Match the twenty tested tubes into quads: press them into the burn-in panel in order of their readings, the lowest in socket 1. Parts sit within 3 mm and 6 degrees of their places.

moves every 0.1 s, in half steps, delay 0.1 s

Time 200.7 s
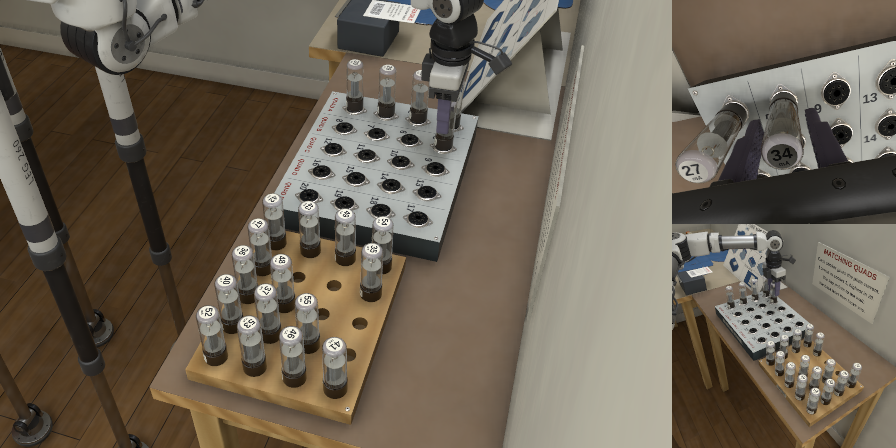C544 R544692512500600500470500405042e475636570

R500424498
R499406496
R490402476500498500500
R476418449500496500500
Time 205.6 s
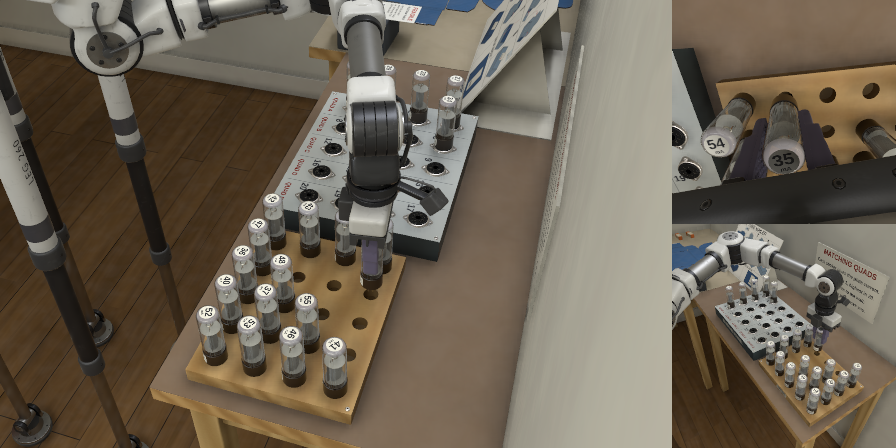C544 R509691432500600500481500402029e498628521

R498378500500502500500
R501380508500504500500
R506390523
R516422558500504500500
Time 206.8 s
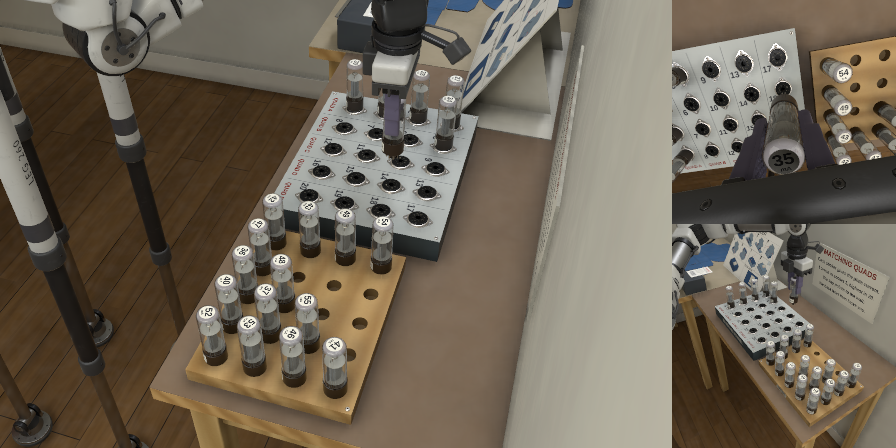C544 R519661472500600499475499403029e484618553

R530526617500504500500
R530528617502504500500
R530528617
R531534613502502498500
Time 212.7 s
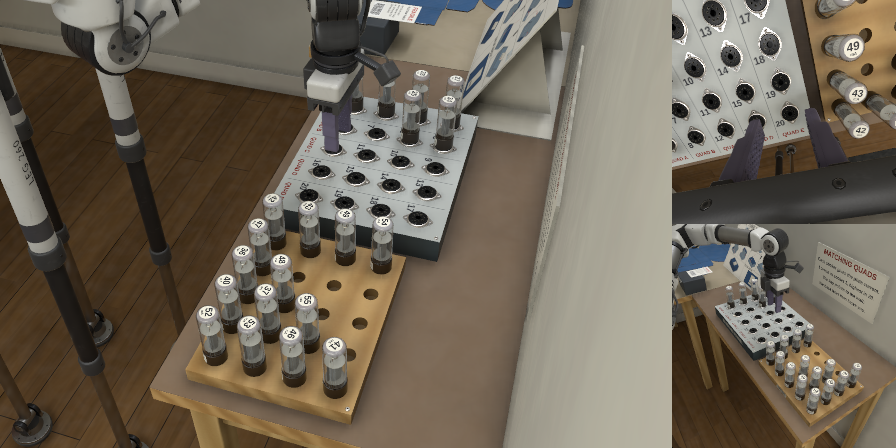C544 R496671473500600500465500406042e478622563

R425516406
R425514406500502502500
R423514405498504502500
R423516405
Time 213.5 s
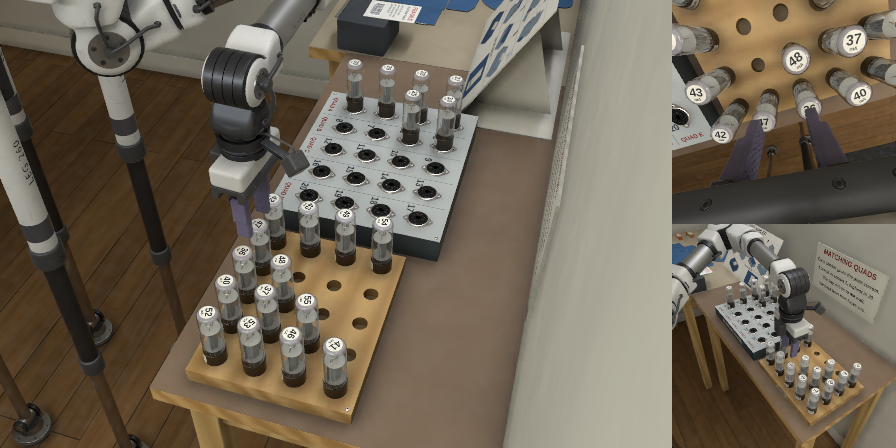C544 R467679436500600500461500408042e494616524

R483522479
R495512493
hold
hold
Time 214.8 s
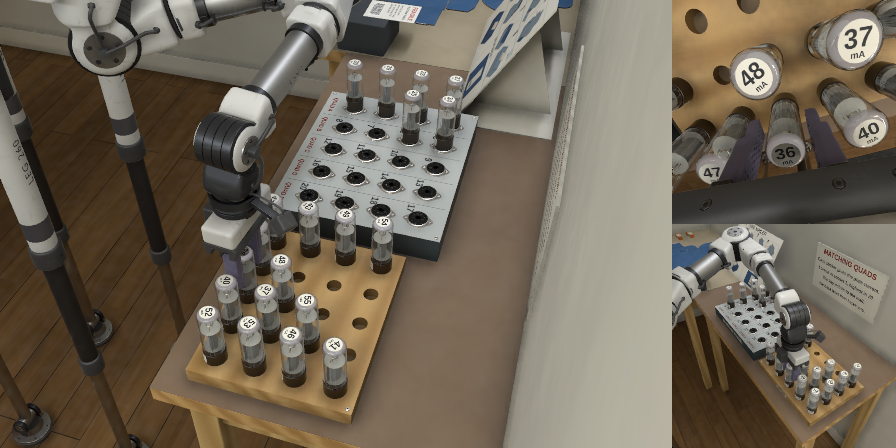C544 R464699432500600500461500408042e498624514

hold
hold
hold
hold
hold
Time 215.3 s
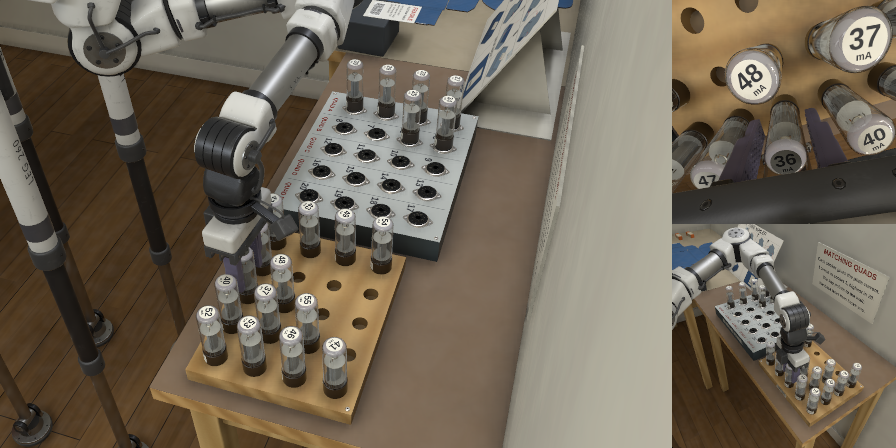C544 R464699432500600500461500408042e498625514

hold
hold
hold
R500478500
R500454500
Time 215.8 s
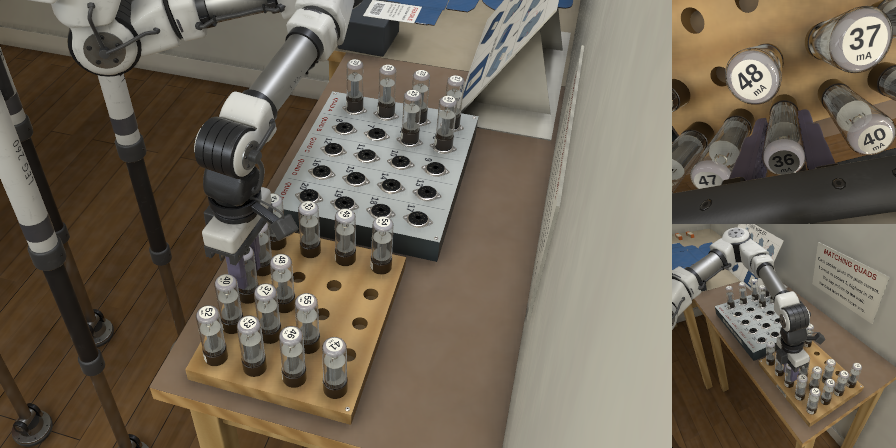C544 R464699432500600500461500408029e498625514

R500422500
R498402500
R498388500
R498386500500498500500
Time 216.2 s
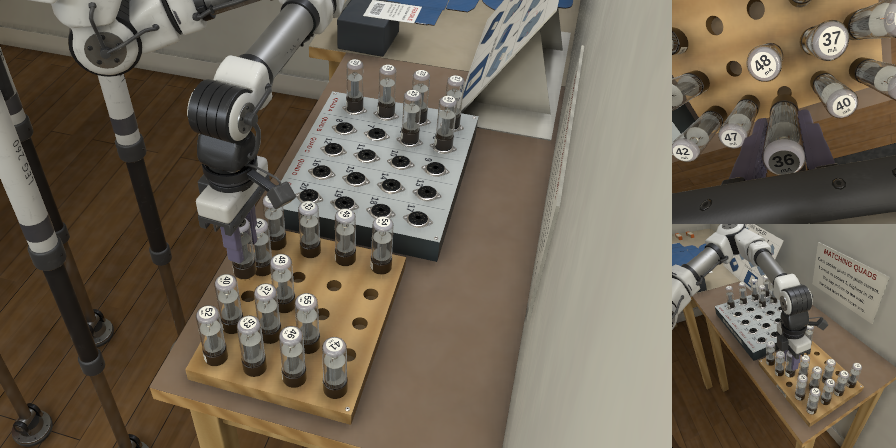C544 R464683432500600500461500408029e496618516

R502386502e493484505
R508392514e496494511
R525418541502498500500e495500542
R543448570502496500500e489500577
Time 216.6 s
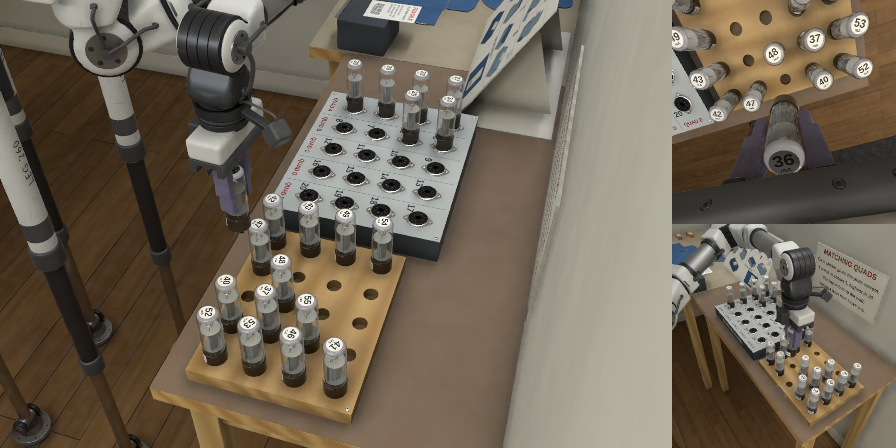C544 R465661434500600499462499408029e494613518

R555482591e480506606
R560502598500496500500e472512615
R560516600e470528613
R558518597502496500500e470538604
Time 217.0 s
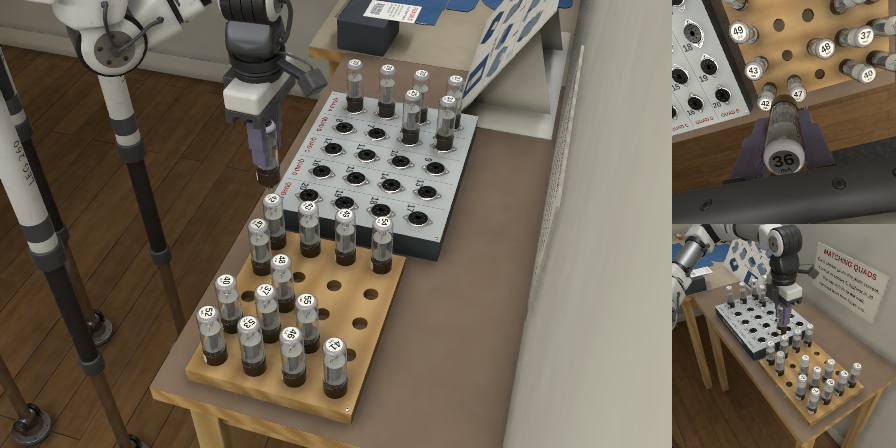C544 R476658452500600499464499407029e490614537

R558520597e463534599
R560520598502496500500e451522597
R560520600e437502595
R560520600500496498500e430496587
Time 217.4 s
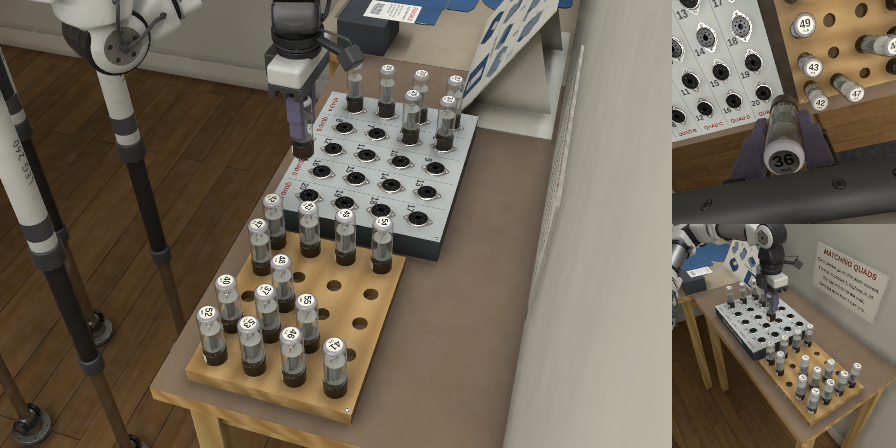C544 R487662471499600500466499406029e482620557

R560518598500496498500e436508576
R558518597e444524565
R560518598502498500500e443512557
R560518600e439494550
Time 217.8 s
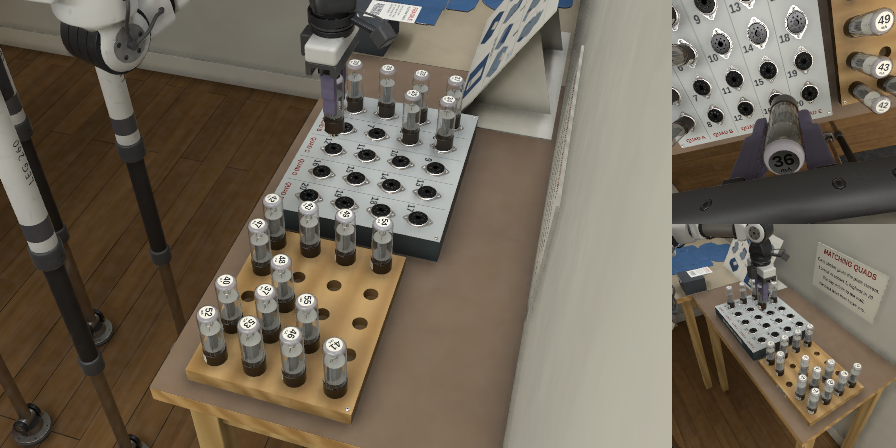C544 R498665491500600499468499405029e469623573

R560520600502496498500e446500541
R558522597e455518539
R557530595e464530532
R552536588500498500500
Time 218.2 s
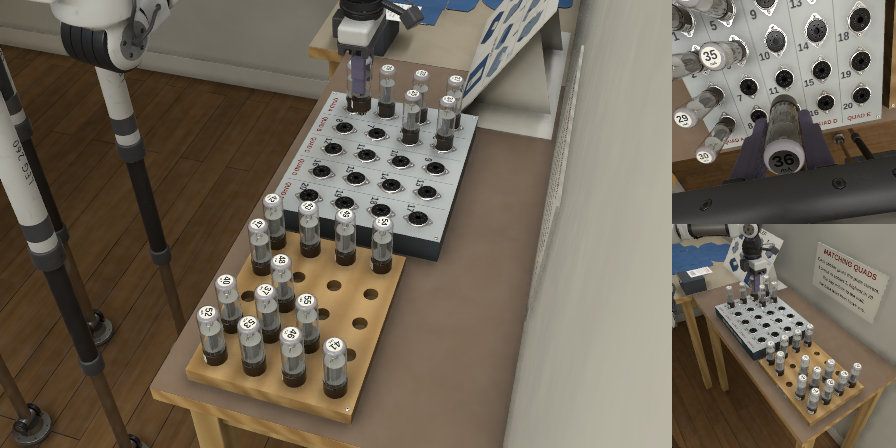C544 R509670511500600500470500405029e458624582

R536542563
R520542534
R508530512502500498500
R502514502
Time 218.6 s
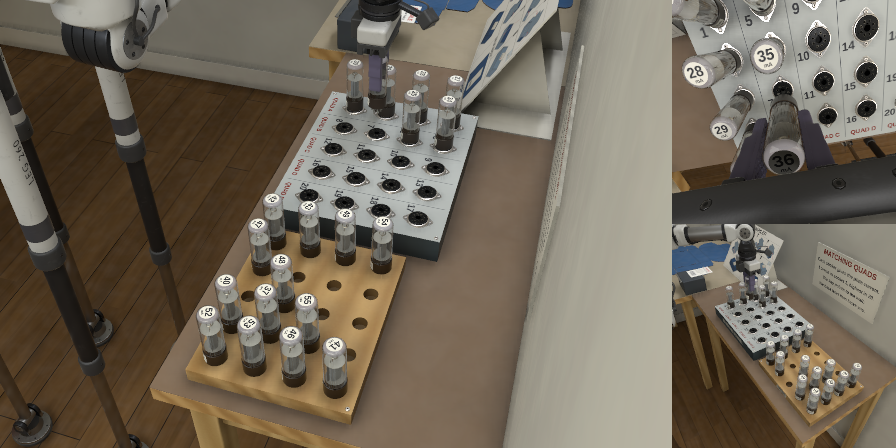C544 R516678522500600499470499404029e453630586

hold
hold
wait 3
R500518500
R500536500
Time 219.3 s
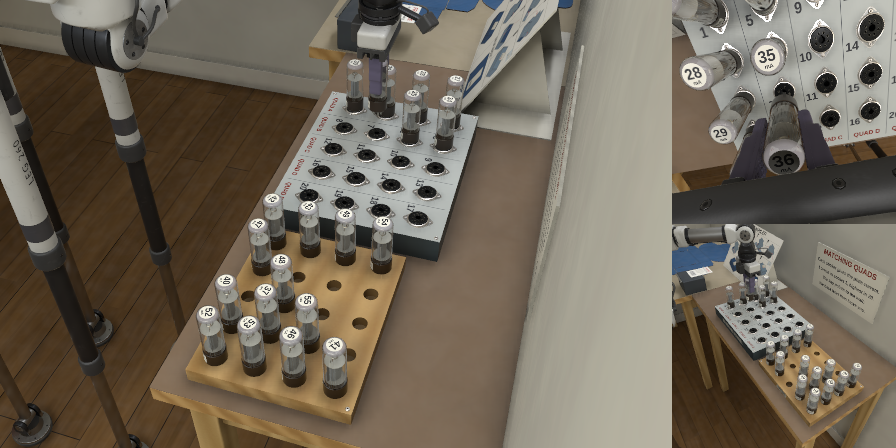C544 R516679522500600500470500404029e453631586

R500548500
R500546500
R500534500
R500522500
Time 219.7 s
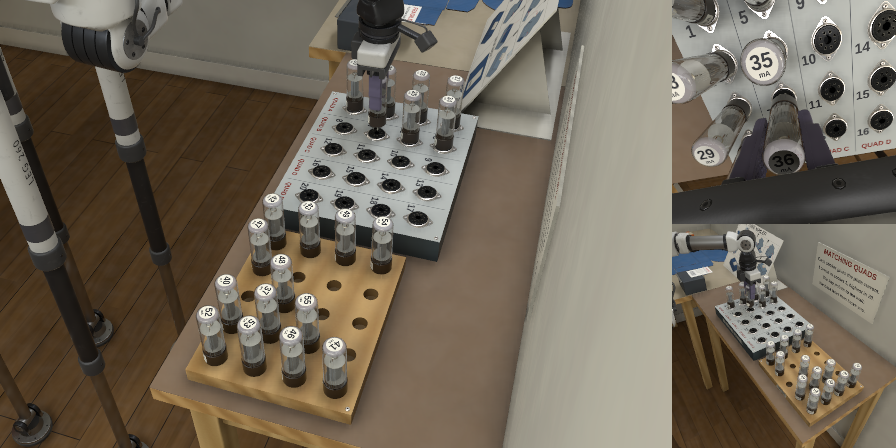C544 R516688522500600500470500404029e453635587

R500514500
R500514500
hold
R500504500
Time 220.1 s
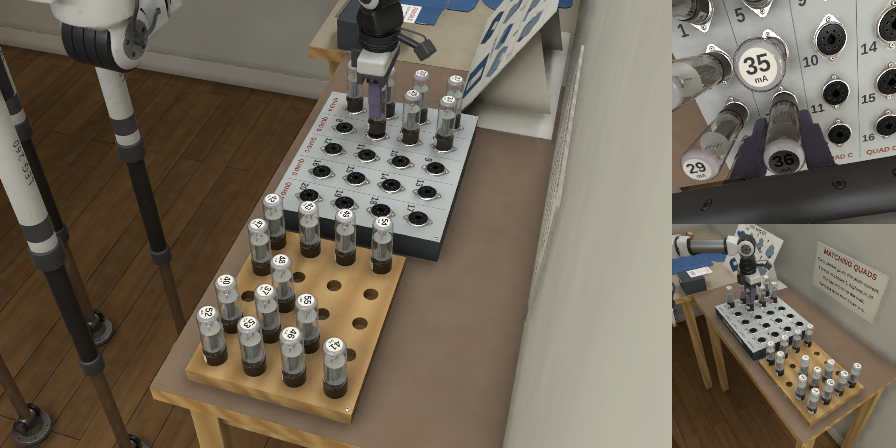C544 R516691522500600500470500404029e453637587

hold
hold
R500510500
R500520500
R500522500
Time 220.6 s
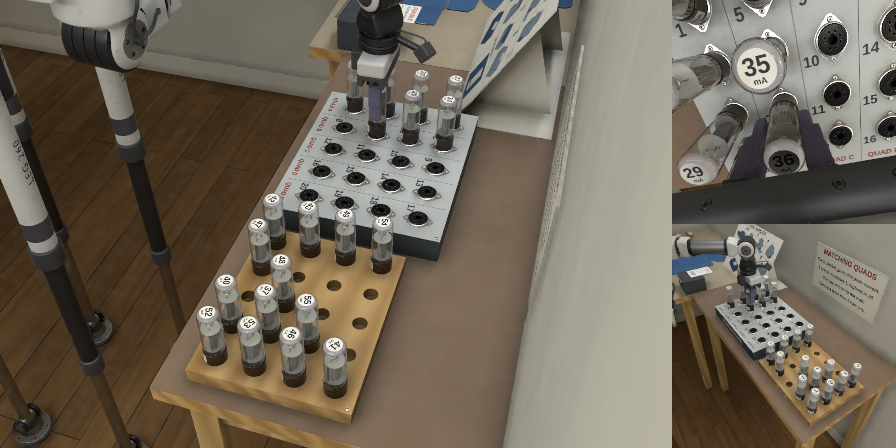C544 R516693522500600500470500404029e453637587

R500522500
R500524500
R500522500
R500510500
R500498500
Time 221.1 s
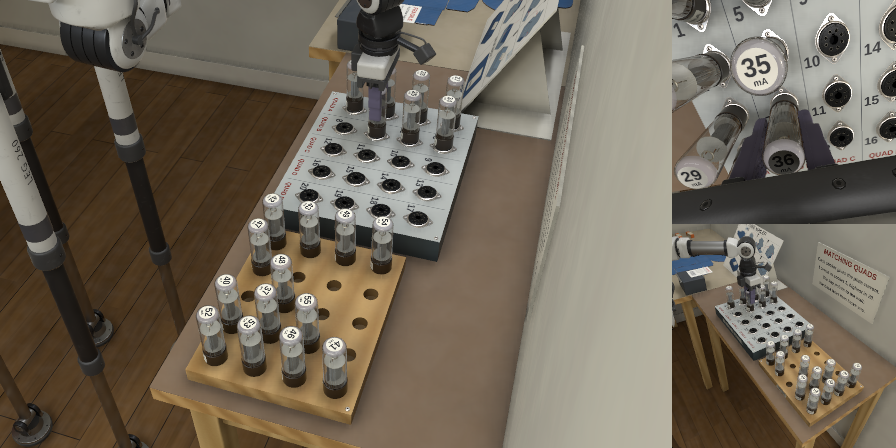C544 R516693522500600500471500404029e453638587

R498494500
hold
hold
R500498500500500500513
R500500500
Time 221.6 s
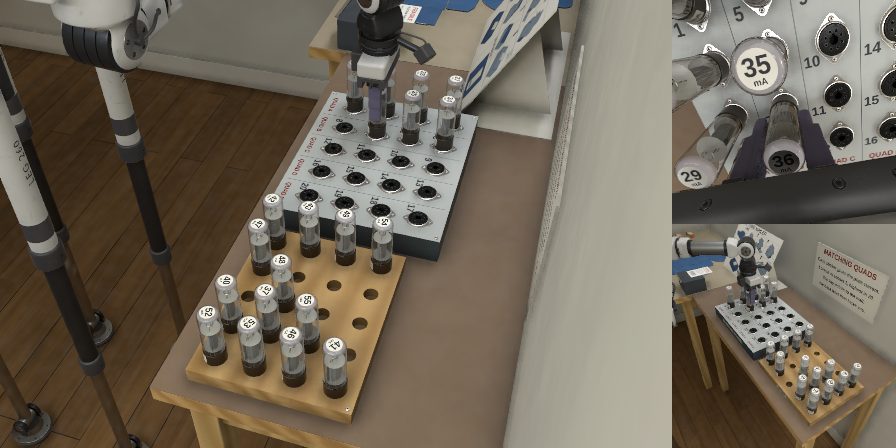C544 R516693522500600500471500404029e453638587

hold
hold
hold
hold
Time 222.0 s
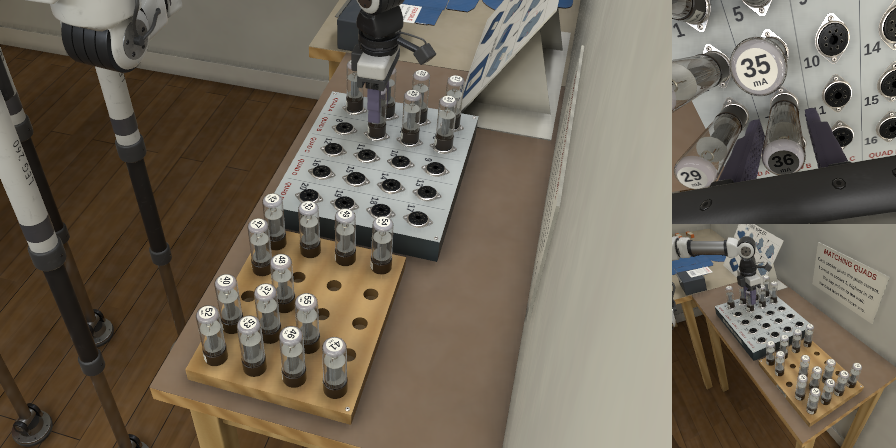C544 R516693522500600500470500404042e453638587

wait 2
R500480498
R500454498
R500420498
R497402493
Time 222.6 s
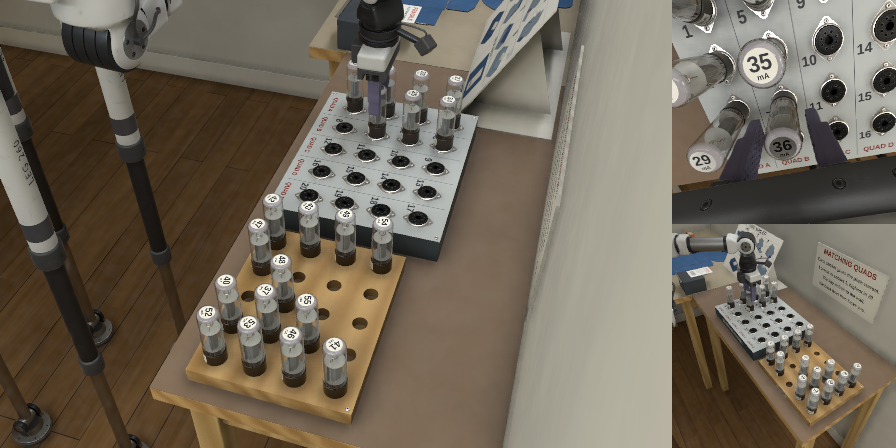C544 R516687522500600500471500404042e453636587

R487402469500502500500
R476420441500504500500
R466452415
R459482399500504502500
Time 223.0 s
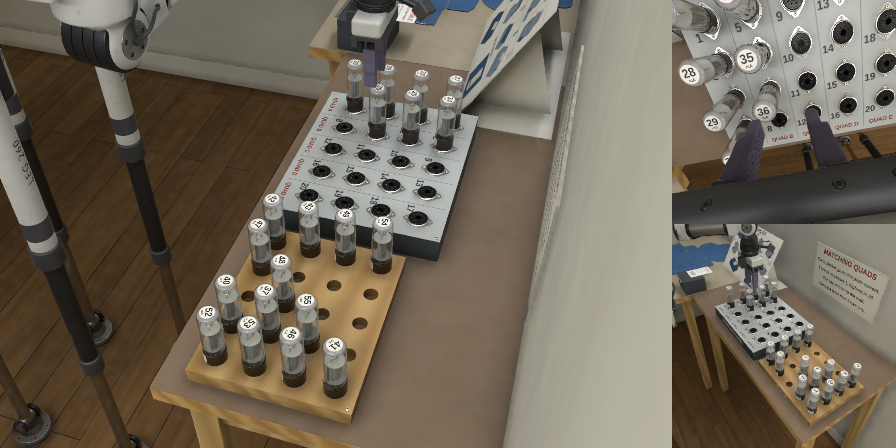C544 R513669514501600500469500405042e455626584

R456502391500504502500
R454510391500506502500
R454514393
R454514393498504500500
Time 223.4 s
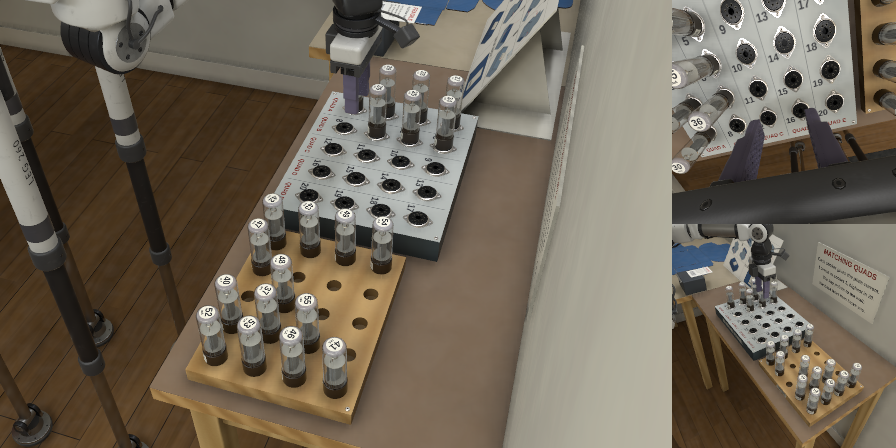C544 R504669493500600500466500406042e466622575

R454512391498506500500
R456512391498506500500
R456512393500506500500e555480414
R456512393e553480408
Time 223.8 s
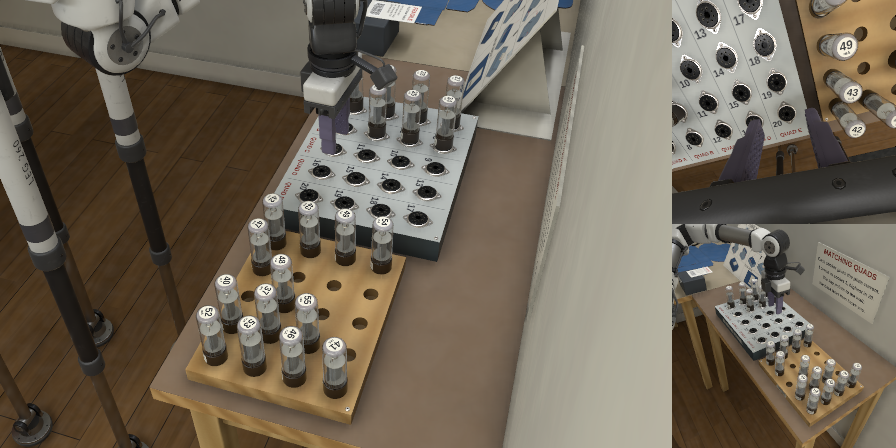C544 R496672471500600500463500407042e478619562

R454512391498506500500e549484403
R454512391498506502500
R456512393498506502500
R456512393498504500500
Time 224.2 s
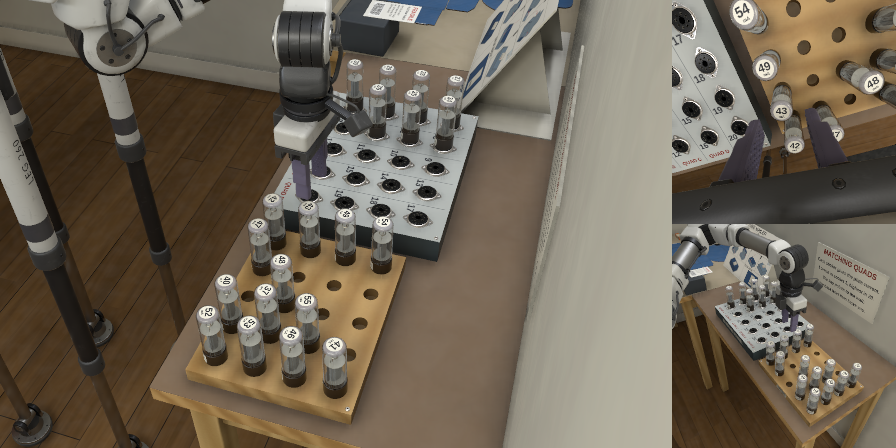C544 R487674450500600500459500409042e489616542

R456512393498504500500
R456514391498504500500
R456516393498504500500
R457520399
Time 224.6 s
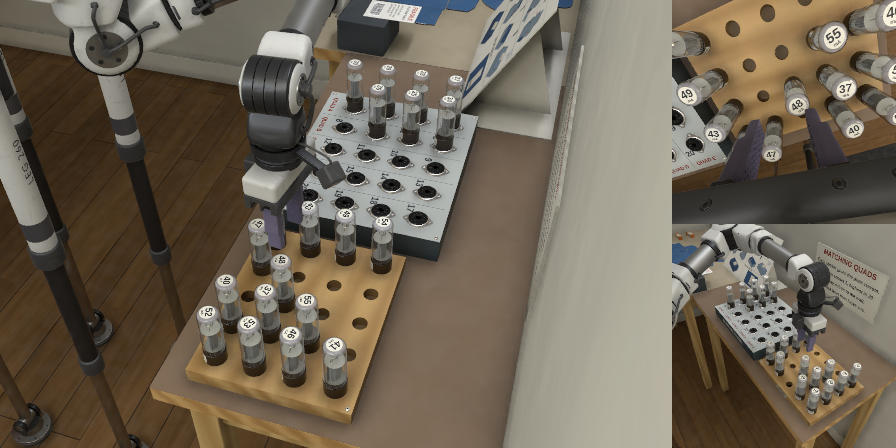C544 R479677428500600500457500410042e495615520

R467526423500502500500
R480528450
R492520476
R497510491
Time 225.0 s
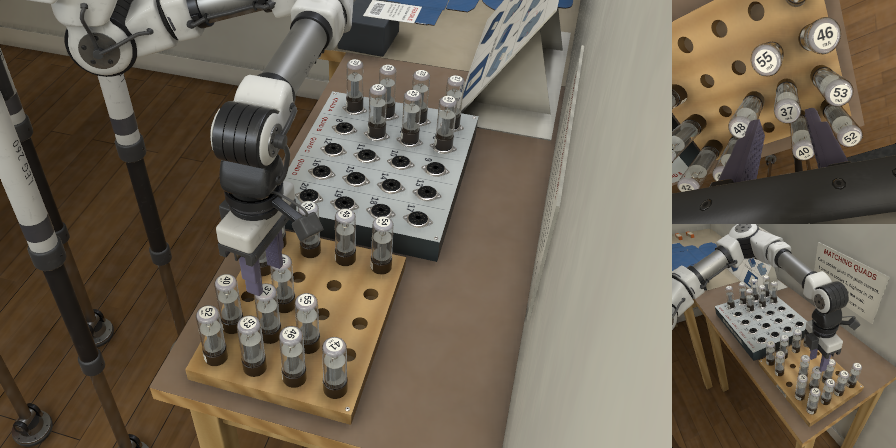C544 R473682414500600501456500410042e496617501

R500504500
hold
hold
hold
R502518500
